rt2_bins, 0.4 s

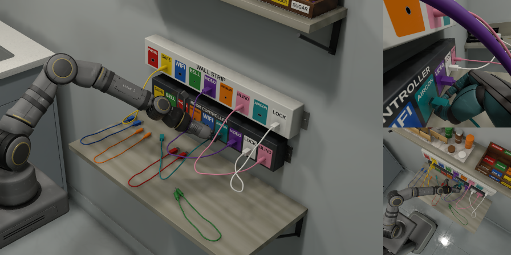R 643 -239 141, 77 0 -64, -4 -100 -4, 5, tips 13 26 104, 13 50 105, 5 38 53. Base. Camera -461 -1205 1139, 60 58 -55, 71 -70 3

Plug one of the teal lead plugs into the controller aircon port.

0 132 129 128 135 118 125 255 129 140 121 131 117 120 128 128 128 128 128 128
